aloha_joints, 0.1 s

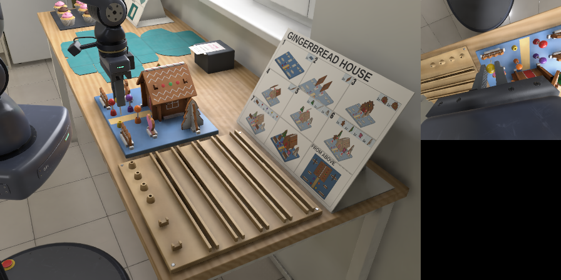R joints -39 21 120 -2 40 10, 287 180 132, 1 -2 -100, -51 86 -2, 19. Torso joints 521. Base. Camera 578 -691 620, -6 82 -57, 100 8 1
[-0.685, 0.365, 2.091, -0.030, 0.694, 0.171, 0.18, 0.521, 0.000, 0.000, 0.000]

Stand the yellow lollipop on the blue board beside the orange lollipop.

[-0.819, 0.447, 2.060, -0.015, 0.640, 0.294, 0.14, 0.521, 0.000, 0.000, 0.000]
